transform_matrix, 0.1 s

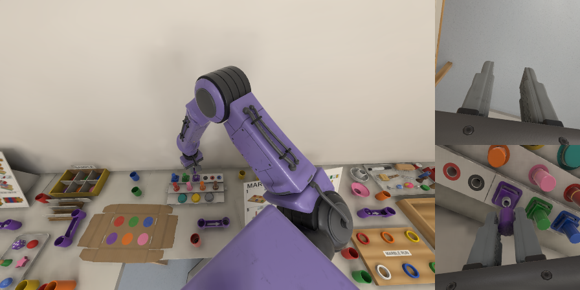R 504 -202 127, 0 1 -100, 0 100 1, 19. L 267 539 160, 0 0 -100, -90 44 0, 33. Base. Head -38 48. Camera 112 -48 765, 53 -41 -74, -62 -79 0
right matrix: -1.000 -0.003 -0.002 0.504 -0.003 1.000 0.005 -0.202 0.002 0.005 -1.000 0.127; gripper: 0.019
left matrix: -0.436 -0.900 0.001 0.267 -0.900 0.436 0.001 0.539 -0.002 -0.001 -1.000 0.160; gripper: 0.033
base: 0.000 0.000 0.000
head: -0.664 0.837

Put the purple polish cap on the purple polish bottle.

right matrix: -1.000 -0.002 -0.002 0.504 -0.002 1.000 0.005 -0.204 0.002 0.005 -1.000 0.113; gripper: 0.000
head: -0.661 0.837
